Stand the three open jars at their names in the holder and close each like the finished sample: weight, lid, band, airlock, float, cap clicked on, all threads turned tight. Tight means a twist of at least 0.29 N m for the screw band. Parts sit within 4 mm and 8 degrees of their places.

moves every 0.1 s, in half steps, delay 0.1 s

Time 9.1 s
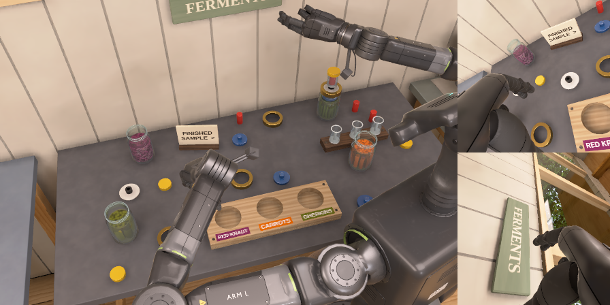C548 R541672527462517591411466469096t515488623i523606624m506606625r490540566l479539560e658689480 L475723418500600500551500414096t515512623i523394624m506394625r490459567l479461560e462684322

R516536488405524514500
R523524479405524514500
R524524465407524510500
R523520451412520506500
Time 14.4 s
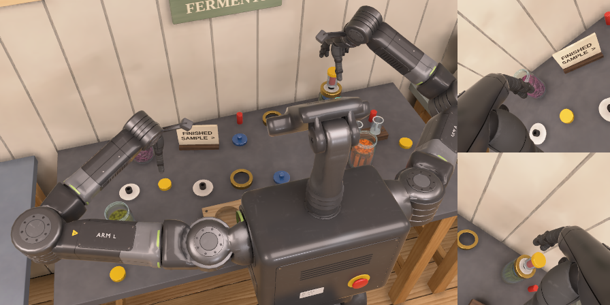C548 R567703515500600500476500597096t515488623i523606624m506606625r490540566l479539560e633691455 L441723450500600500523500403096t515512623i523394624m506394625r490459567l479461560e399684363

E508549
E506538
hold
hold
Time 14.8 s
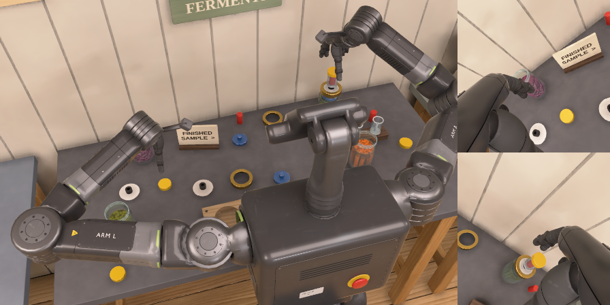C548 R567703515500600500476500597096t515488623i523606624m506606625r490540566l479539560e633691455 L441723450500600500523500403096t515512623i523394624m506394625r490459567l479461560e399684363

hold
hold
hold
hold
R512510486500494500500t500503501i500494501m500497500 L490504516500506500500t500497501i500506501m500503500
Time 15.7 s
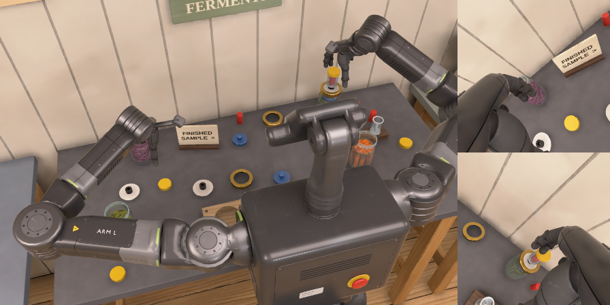C548 R572709510500600500465500594085t515497624i524598625m506597625r490540566l479539560e639694451 L436725458500600499513499401085t515503624i524403626m506403625r490459567l479461560e399684365

R565574433500444500500t500507501i500495500m500496500r500500499l500500499 L442526605502546500500t500492501i500505500m500504500r500500499l500500499
R569580428500438502500t500501500i500499500m500498500r500501500 L436530614502552500500t500498500i500501500m500503500l501500500e515502582
R568582430500438502500 L436532614502554500500t500494500i500502500e526504597
R563580437500442502500 L439538609502550500500t500503500i500499500
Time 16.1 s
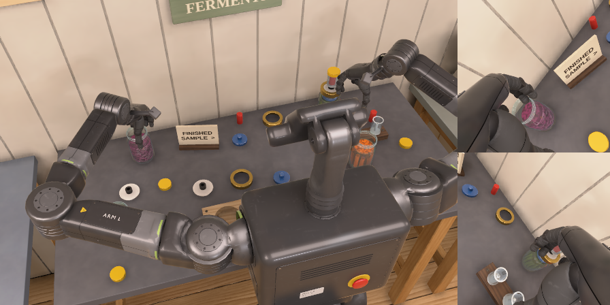C548 R584723497500600501434500575077t515501625i524593625m506594625r490540566l479539559e655699434 L424731479500600498482498402077t515498625i524406626m506406625r490459566l479461559e401684378

R555580443498446500500 L445542600504546501500
R541572456498458500500 L457546578504536501500t500503500
R530564468500468500500 L465546559502528500500
R519552480500478500500 L479542536502520500500
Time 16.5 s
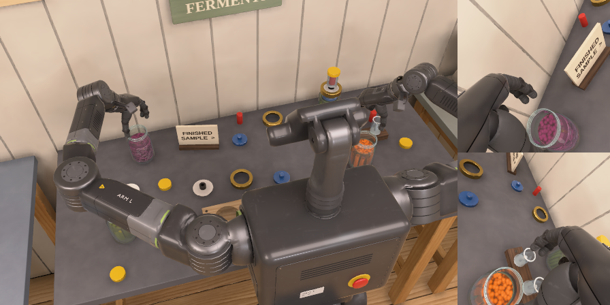C548 R594738487500600500413500549080t515499624i524594625m506594625r490541566l479539559e664697419 L414739497500600499455500411080t515501625i524406626m506406625r490460566l479461560e408689398

R511538488500484500500 L489534518502514500500
R504520493 L495518505
L498506500
hold
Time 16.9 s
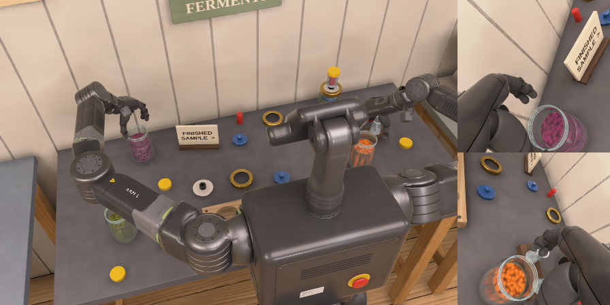C548 R596745486500600500409500541080t515499624i524594625m506594625r490541566l479539559e665697416 L412745501500600500448500415080t515501625i524406626m506406625r490460566l479461560e413694406

hold
hold
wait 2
L500494498
hold
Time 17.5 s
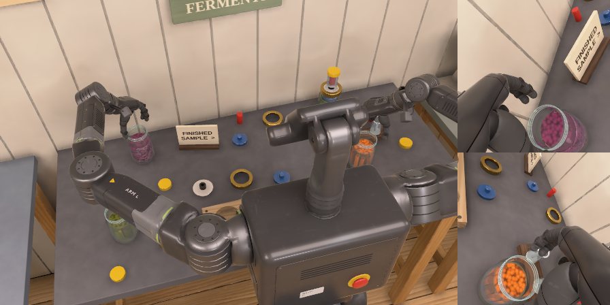C548 R596745485500600500409500541080t515499624i524594625m506594625r490541566l479539559e665697416 L412745501500600500448500415080t515501625i524406626m506406625r490460566l479461560e413694406

hold
hold
L499502498
L497504495
L499512496
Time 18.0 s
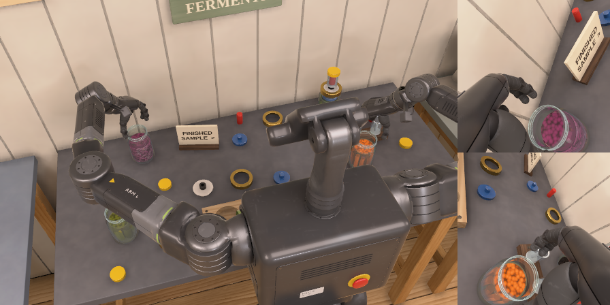C548 R596745485500600500409500541080t515499624i524594625m506594625r490541566l479539559e665697416 L412745501500600500448500415080t515501625i524406626m506406625r490460566l479461560e413694406

L499516498
L500522498
L500520498
L500522498
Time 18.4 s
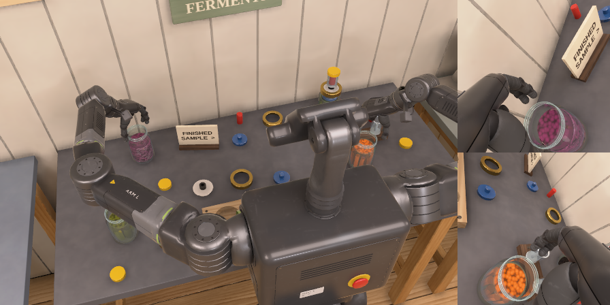C548 R595745485500600500409500541080t515499624i524594625m506594625r490541566l479539559e665697416 L412749500500600500448500415080t515501625i524406626m506406625r490460566l479461560e413695406

L500520498t500498500i500502500m500503500
L500520498t500496500i500504500m500505500
L500520498i500504500m500505500e501502502
Lt500496500i500504500m500505500
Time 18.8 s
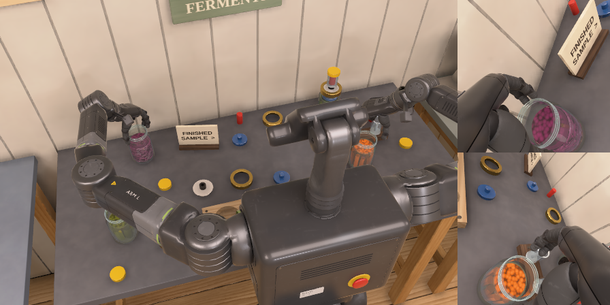C548 R595745485500600500409500541080t515499624i524594625m506594625r490541566l479539559e665697416 L412753500500600500448500415074t515498625i524408626m506409625r490460566l479461560e413697406

L499504498t500497500i500504500m500505500
Lt500496500i500504500m500505500
Li500504500m500505500
Lt500496500i500505500m500505500
Li500505500m500499500
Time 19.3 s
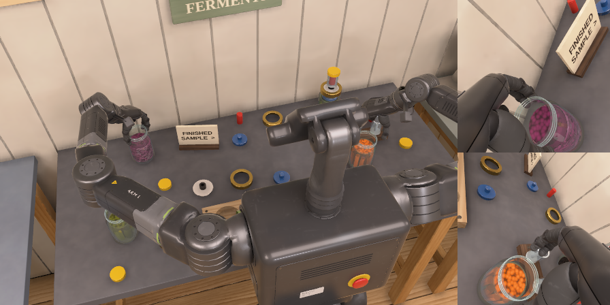C548 R596745485500600500409500541080t515499624i524594625m506594625r490541566l479539559e665697416 L412755500500600500448500415063t515493625i524415626m506415625r490460566l479461560e414697407

Lt500501500i500499500m500501500
Lt500489500i499505500m500506499r500500499l500500499
Lt501476497i499511499m500513497r500500497l500500497
Lt502467494i499516498m500517496
Lr500500497l501500497
R500498498500496500500 L503486497500502500500t501468494i499517498m500518496r500500497l501499497
R500496498500490500500 L506466491500504500500
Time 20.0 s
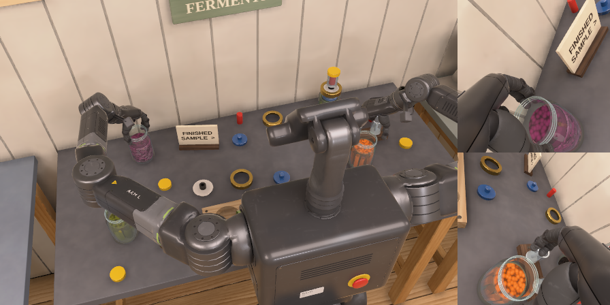C548 R596745485500600500409500541080t515499624i524594625m506594625r490541566l479539559e665697416 L412755500500600500448500415059t516490625i524416625m506416625r490460562l479461556e413697407

R500496498500482500500 L521450480500512500500r500500497l500500498
R500496498500476500500 L543440459500520498500r500500497l500500498
R501498496500470500500 L564446439500528498500
R501498496500468502500 L576454426500534500500
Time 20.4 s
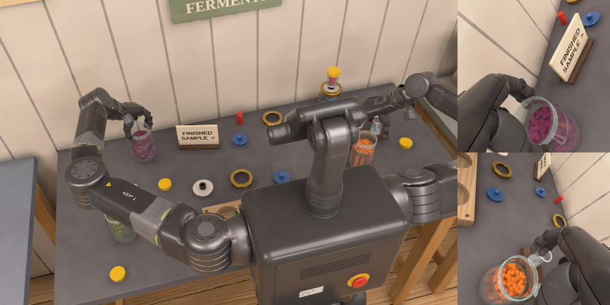C548 R595745486500600500404500529080t515499624i524594625m506594625r490541566l479539559e665698418 L417747495500600500440500420059t515491625i524417625m507417625r491460559l479460553e411694403

R500498498500468502500 L582464423500538500500t503468494r499499498l500499499
R500498498500472500500 L582474423500540498500e480488456
R500498500500476500500 L580478425499542498500
R500498498500484500500 L575480428499542498500r500499499l500499499
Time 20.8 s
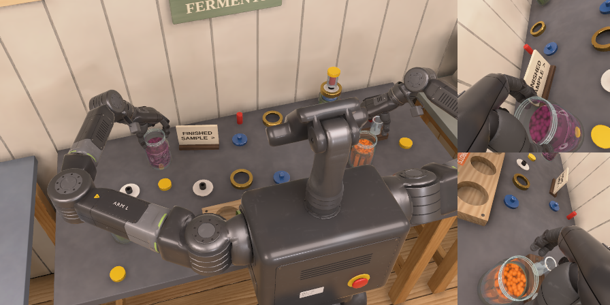C548 R595745485500600500400500509080t515499624i524594625m506594625r490541566l479539559e663700422 L433742481500600500422500437059t516491625i525417625m507417625r490459557l479459552e405692392

R500498498500490500500 L575482428500542500500
L575484429500540498500
L575486429498540500500r500498499
L574488431499540498500e498494493
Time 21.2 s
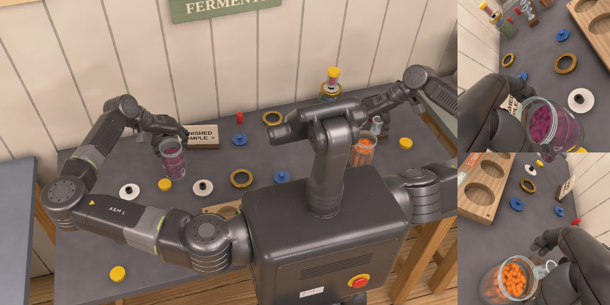C548 R595745486499600500400499503080t515499624i524594625m506594625r490541566l479539559e662701424 L445740469499600500409500458059t516491625i524417625m507417625r490458556l478458551e403692387

L574488431498540500500
L575488429500540498500
L576490426500540500500
L576492426498540500500
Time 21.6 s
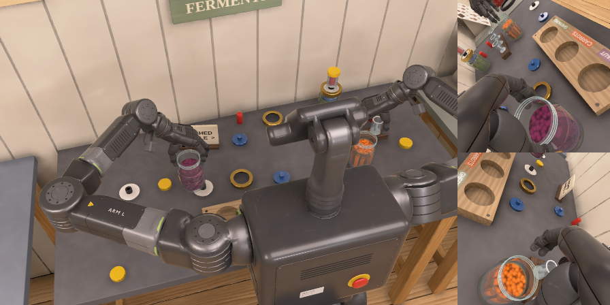C548 R595745486500600500400500503080t515499624i524594625m506594625r490541566l479539559e662701424 L461738454500600500401500487059t516491625i524417625m507417625r490457556l478458551e403691386

L580496425498540500500e505498515
Re500494500 L583500421499540498500e504496517
L578506424500536498500
R500496498 L567510434500530498500
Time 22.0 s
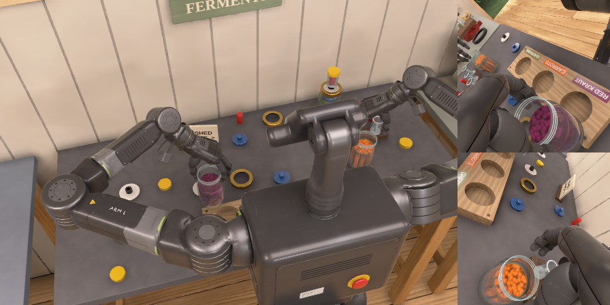C548 R595745486500600500400500503080t515499624i524594625m506594625r490541566l479539559e662702424 L477739440500600500401500514059t516491625i524417625m507417625r490457556l478458551e404691388

L549520450498522500500
L530522468498514500500
L514518483498508500500
L506506493500504498500
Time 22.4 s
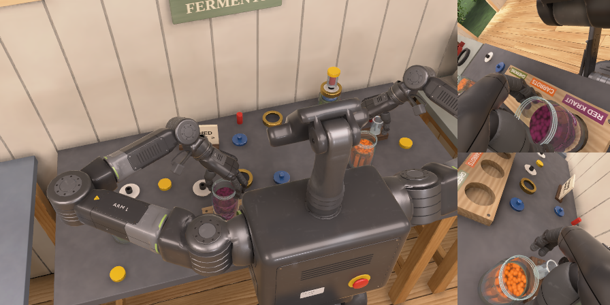C548 R596745485499600500400499503080t515499624i524594625m506594625r490541566l479539559e662700424 L485743432500600499404500527059t516491625i524417625m507417625r490457556l478458551e405693392

hold
hold
hold
hold
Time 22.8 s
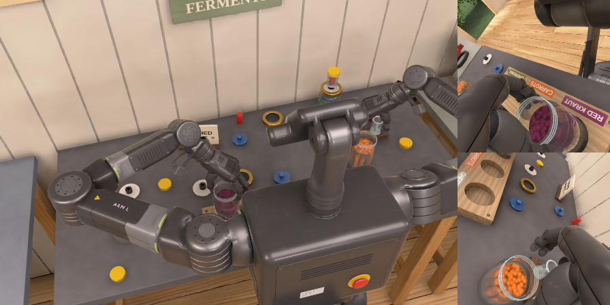C548 R596745485499600500400499503080t515499624i524594625m506594625r490541566l479539559e662700424 L486744431500600500404500528059t516491625i524417625m507417625r490457556l478458551e405693392

R499500498
R497504495500500498500
R497508495
R499508498
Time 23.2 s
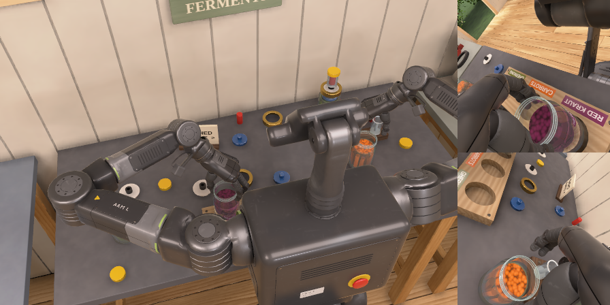C548 R595746485500600500400500503080t515499624i524594625m506594625r490541566l479539559e662701424 L486744431500600500404500528059t516491625i524417625m507417625r490457556l478458551e405693392

R499508498
R499510498 L500496498
R499510498
R500510498
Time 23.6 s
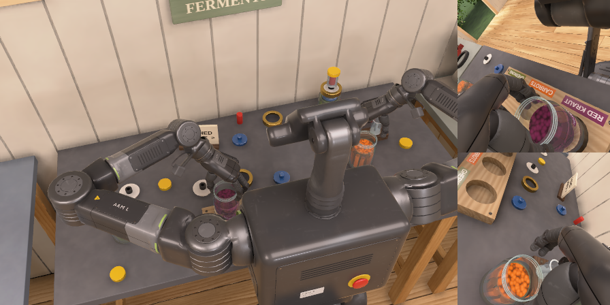C548 R595748485500600500400500503080t515499624i524594625m506594625r490541566l479539559e662701424 L486744431500600500404500528059t516491625i524417625m507417625r490457556l478458551e405693392

R500510498 L499498498500500502500
R500510498 L499500498501500504500
R500508500 L499504498
R498508500 L500504498
